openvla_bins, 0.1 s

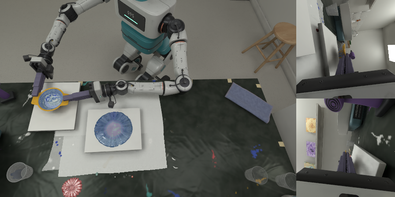R -516 -19 762, 4 91 -41, -7 41 91, 2. L -377 1 763, -96 21 -16, 6 -42 -91, 2. Camera 809, 7 -42 -90

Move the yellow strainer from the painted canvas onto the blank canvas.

128 129 131 129 127 128 1 128 129 131 128 129 127 0
